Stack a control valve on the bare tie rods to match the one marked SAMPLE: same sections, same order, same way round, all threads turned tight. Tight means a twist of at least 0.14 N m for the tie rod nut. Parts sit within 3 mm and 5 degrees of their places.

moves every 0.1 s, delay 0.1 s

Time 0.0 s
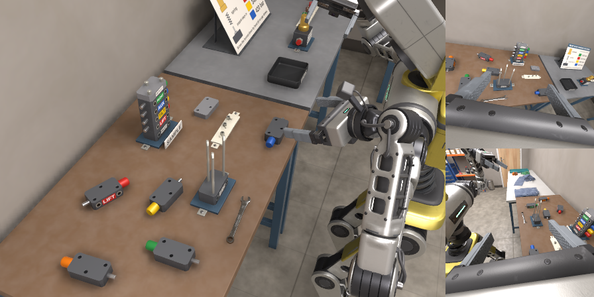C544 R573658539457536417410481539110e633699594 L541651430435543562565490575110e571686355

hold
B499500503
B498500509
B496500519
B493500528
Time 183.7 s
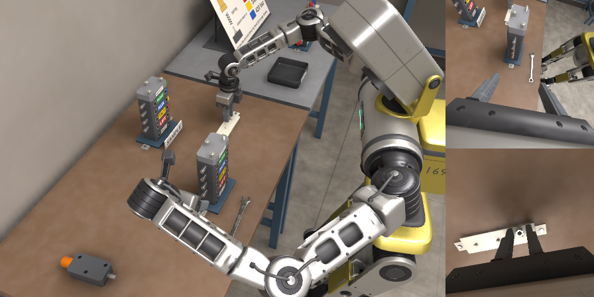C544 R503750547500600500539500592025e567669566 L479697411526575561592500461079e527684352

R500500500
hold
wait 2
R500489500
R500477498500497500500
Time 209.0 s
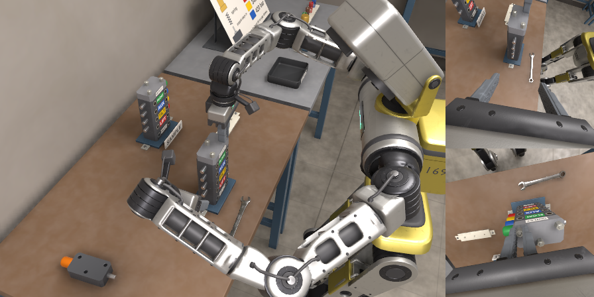C544 R499703469500600500456500410012e540652528 L479697411526575561592500461079e527684352

R500500499500557500500
R500500499500556500500
R500500499500556500500e503490499
R500500499500557500500
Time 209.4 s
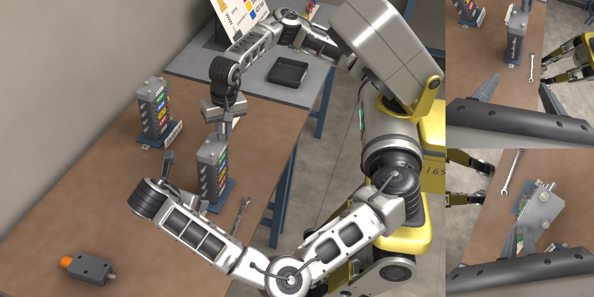C544 R499703469500600501403500476012e540650528 L480697411526575561592500461079e527684352

R500500499500557500500
R500500499500557501500
R500500499500557501500
R500500499500556500500
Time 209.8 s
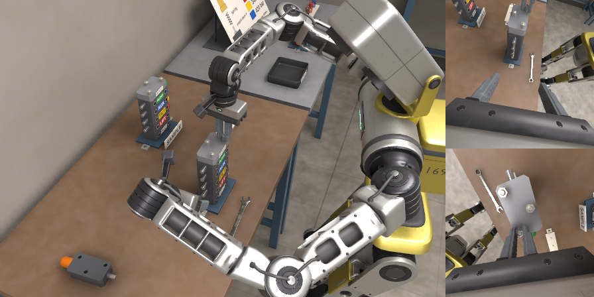C544 R499703469500600500419500559012e541646527 L480697411526575561592500461079e527684352

R499500499500556500500e504489496
R499500499500557500500
R499500499500557500500
R499500499500557500500
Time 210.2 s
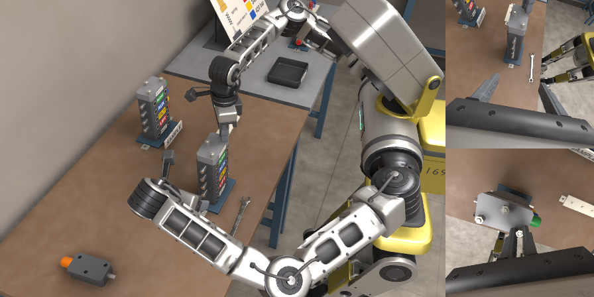C544 R499703469500600500493500600012e543642526 L480697411526575561592500461079e527684352

R499500500500557501500
R499500500500557501500
R499500500500557500500e505486493
R499500500500557500500
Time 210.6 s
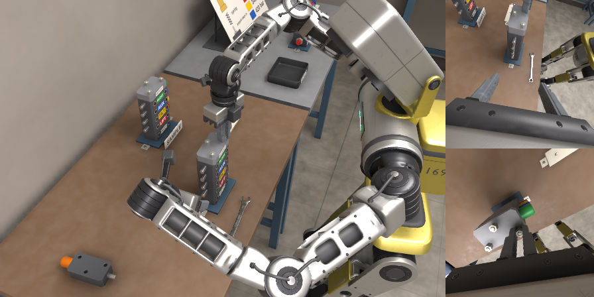C544 R499703469500600500572500570012e544638524 L480697411526575561592500461079e527684352

R500500500500557500500
R500500500500555500500
R500500500500537500500
R500500500500514500500
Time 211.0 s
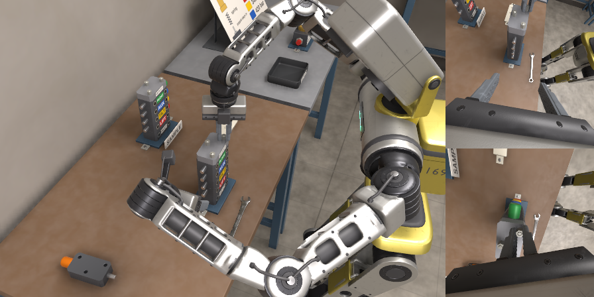C544 R499703468500600500600500490012e547632521 L479697411526575561592500461079e527684352

hold
hold
R500500500500500500512
hold
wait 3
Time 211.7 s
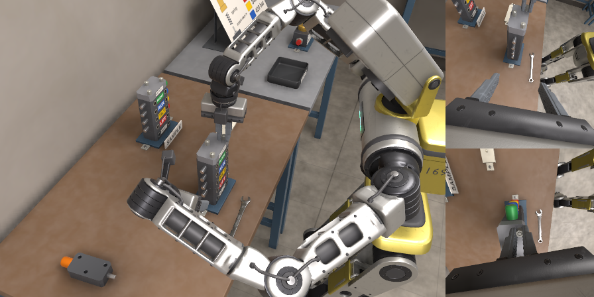C544 R499703468500600500598500478012e547631520 L479697411526575561592500461079e527684352

hold
hold
hold
R500500500500490500500
R500500500500468500500
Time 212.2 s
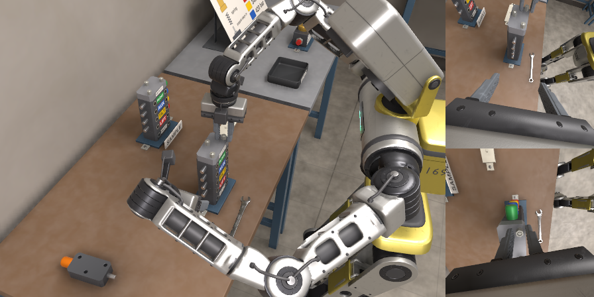C544 R499703468500600500598500478024e547631520 L479697411526575561592500461079e527684352

R500500500500450500500
R500500500500443500500
R500500500500442500500
R500500500501442500500
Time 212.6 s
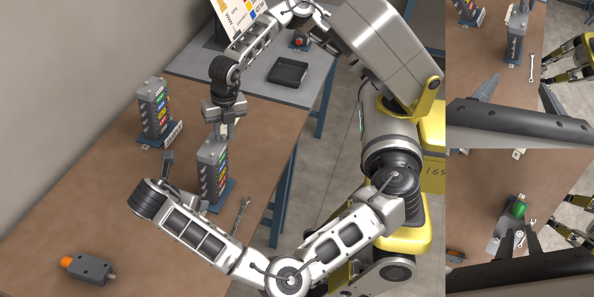C544 R499703468500600500590500543024e545635523 L479697411526575561592500461079e527684352

R500500500500443500500
R500500500500443500500e497508504
R500500501500442500500
R500500500500442500500
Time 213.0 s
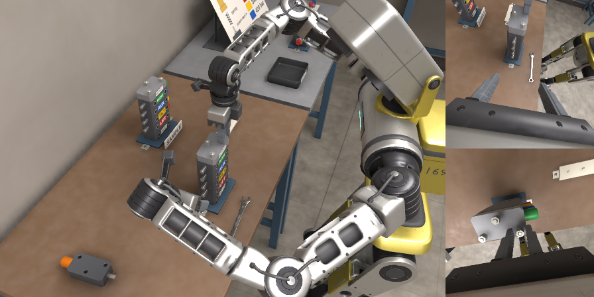C544 R499703469500600500524500597024e543640525 L479697411526575561592500461079e527684352

R499500500500442500500
R500500500500442500500
R500500500500442500500
R500500500500442500500
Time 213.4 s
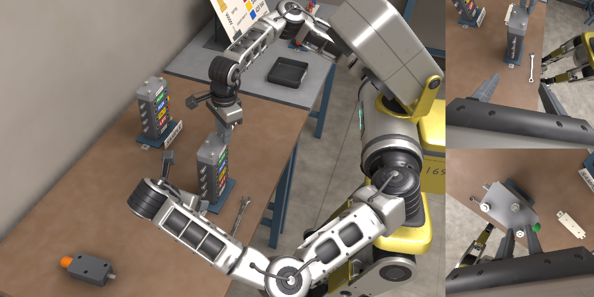C544 R499703469500600500440500580024e542645527 L479697411526575561592500461079e527684352

R500500500500443500500e499506502
R500501500500443500500
R500500499500442500500
R500500500500442499500
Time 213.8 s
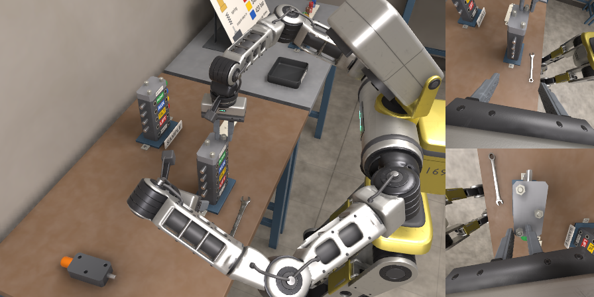C544 R499703469500600500400500504024e541648528 L479697411526575561592500461079e527684352

R500500500500442500500
R500500500500442500500e499505501
R500500500500442500500
R500500499500442500500
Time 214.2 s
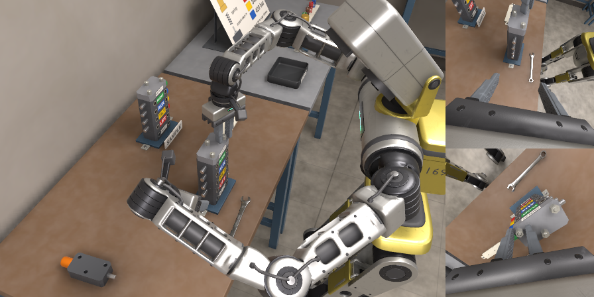C544 R499703469500600500434500425024e540652528 L479697411526575561592500461079e527684352

R500501500500446500500
R500500500500456500500
R500500500500467500500
R500500500500478500500
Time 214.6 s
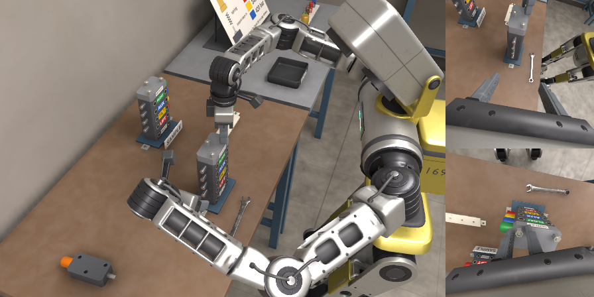C544 R499703468500600500508500400024e539655528 L479697411526575561592500461079e527684352

R500500500501488500476
R500500500501495500500
hold
hold
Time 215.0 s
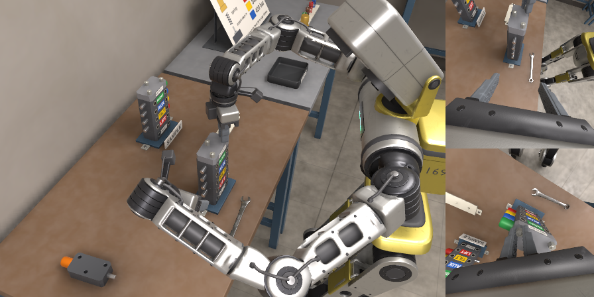C544 R499703469500600501530501405012e539655528 L479697411526575561592500461079e527684352

R500500499499509500500
R500500499499531500500e501494500
R500500499500550500500
R500500499500556500500
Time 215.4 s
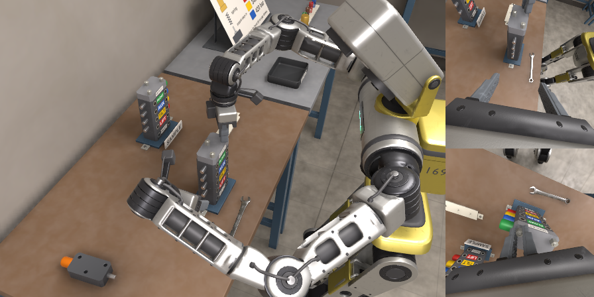C544 R499703469500600500509500400012e539654528 L479697411526575561592500461079e527684352

R500500499500557500500
R500500499500557500500
R500500499500556500500
R500500499500556500500e503491499
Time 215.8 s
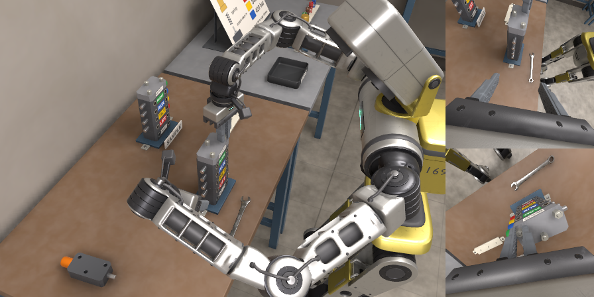C544 R499703469500600501430500429012e540652528 L480697411526575561592500461079e527684352

R500500499500557500500
R500500499500557500500
R500500499500557501500
R500500499500557501500
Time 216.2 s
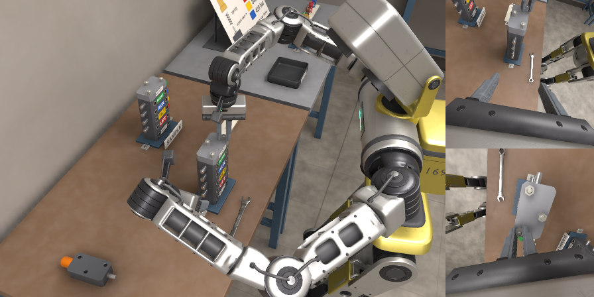C544 R499703469500600500400500508012e541649527 L480697411526575561592500461079e527684352

R500500499500557500500
R500500499500557500500e503489497
R500500499500556501500
R500500499500556501500
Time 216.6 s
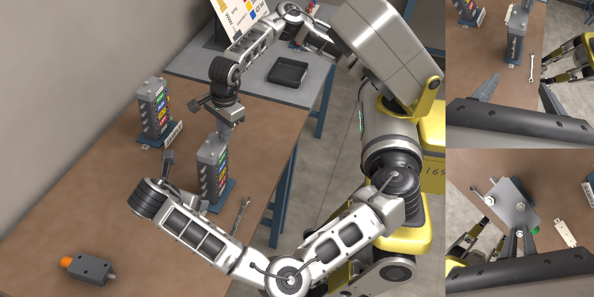C544 R499703469500600500442500582012e542645527 L479697411526575561592500461079e527684352

R500500499500557500500
R500500499500557500500
R500500500500557500500
R500500500500557500500e504487494
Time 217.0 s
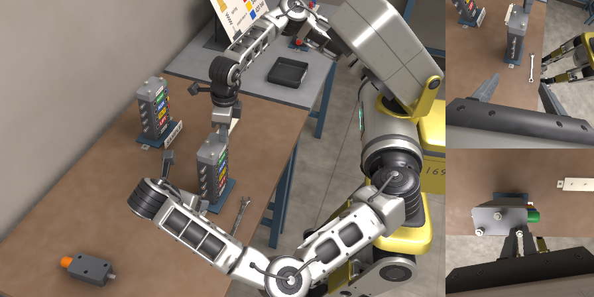C544 R499703469500600500525500597012e543641525 L480697411526575561592500461079e527684352

R500500500500557500500
R500500500500557500500
R500500500500556500500
R500500500500556500500
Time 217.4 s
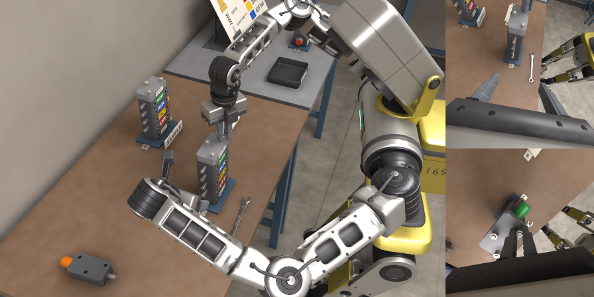C544 R499703469500600500591500543012e545636523 L479697411526575561592500461079e527684352

R500500500500548500500
R500500500500526500500
hold
hold
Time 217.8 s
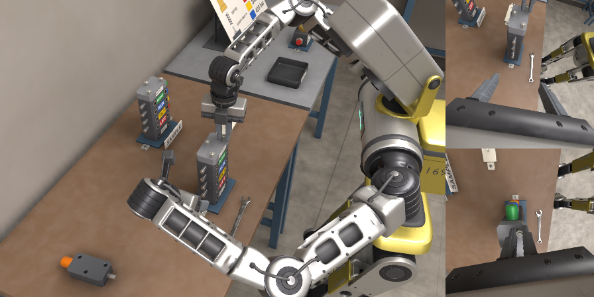C544 R499703469500600500598500479012e546632521 L479697411526575561592500461079e527684352

R500500500500500500512
hold
R500500500500498500500
R500500500500480500500
